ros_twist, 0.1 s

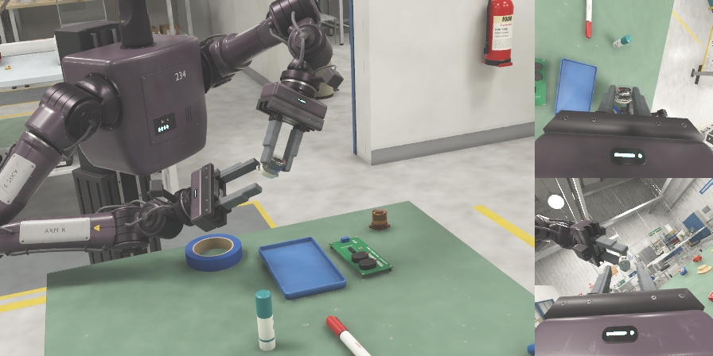R 502 -201 208, 85 30 44, 51 -69 -51, 44. L 546 -187 241, 0 -59 -81, -45 -72 53, 30. Camera 1151 -1025 620, -56 74 -37, 82 57 -7

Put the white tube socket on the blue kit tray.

right_twist: {linear: {x: -0.086, y: -0.026, z: -0.040}, angular: {x: 0.00, y: 0.00, z: 0.00}}
right_gripper: {position: 0.044}
left_twist: {linear: {x: -0.004, y: 0.039, z: -0.121}, angular: {x: -0.05, y: -0.60, z: -0.05}}
left_gripper: {position: 0.000}
